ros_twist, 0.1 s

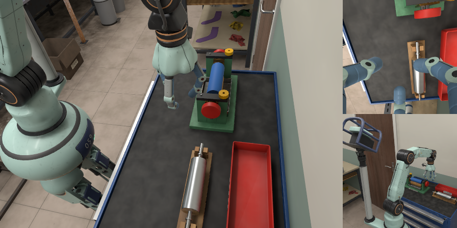R 488 -106 1179, 0 0 -100, 69 -73 0, 47, tips 0 -35 146, 26 15 147, -26 15 147. Base. Camera 542 -523 1572, -13 67 -74, 99 6 -12

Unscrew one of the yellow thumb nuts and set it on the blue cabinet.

twist: {linear: {x: 0.092, y: 0.064, z: -0.046}, angular: {x: 0.03, y: 0.02, z: -1.63}}
gripper: {position: 0.039}
thumb: {thumb_x: 0.000, thumb_y: 0.026, thumb_z: -0.010}
index: {index_x: -0.050, index_y: -0.034, index_z: -0.020}
middle: {middle_x: 0.050, middle_y: -0.034, middle_z: -0.020}
cmd_vel: {linear: {x: 0.000, y: 0.000}, angular: {z: 0.00}}
